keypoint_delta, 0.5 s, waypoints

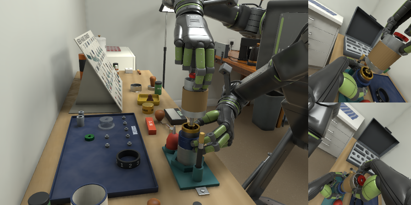R 96 134 501, -1 100 0, 8 0 -100, 41, tips 15 19 124, 24 75 125, 6 76 125, -10 43 56, -22 41 51. L 97 275 501, -89 37 -27, -29 -1 96, 47, tips 15 -16 124, 24 -78 125, 6 -79 125, -10 -43 56, -22 -42 50. Base. Camera 350, 1 35 94, 100 -3 0

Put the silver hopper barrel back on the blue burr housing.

R499510499501500486499500516t502525494i498487497m500486496r500500500l501499501 L500500500504501486496500514t501468491i499517497m500515497r500501500l500500500 B500500500
